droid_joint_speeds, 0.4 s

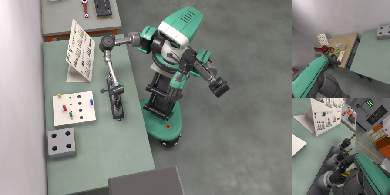R joints 110 42 -117 97 -69 108 16, 402 -245 143, 0 1 -100, -82 -57 0, 51, tips 15 14 125, 23 79 126, 6 79 125, -10 40 66, -22 39 60. L joints 119 38 -58 92 81 -115 50, 438 154 539, 0 0 -100, -100 0 0, 96, tips 15 12 123, 21 -106 124, 4 -106 125, -13 -107 122, -28 -104 102. Torso joints 314. Base. Camera 1299 337 1834, -49 -19 -85, -47 88 8

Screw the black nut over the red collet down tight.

[0.22, 0.16, -0.14, 0.82, -1.03, -0.17, -1.42, 0.48, 0.000, 0.000, 0.000, 0.000, 0.000, 0.000, 0.000, 0.000, 0.000, 0.000, 0.000, 0.000, 0.000, 0.000, 0.000, -0.01, 0.00, 0.00, 0.01, 0.00, 0.00, 0.00, 0.00, 0.000, 0.000, 0.000, 0.000, 0.000, 0.000, 0.000, 0.000, 0.000, 0.000, 0.000, 0.000, 0.000, 0.000, 0.000, 0.003, 0.000, 0.000, 0.000]
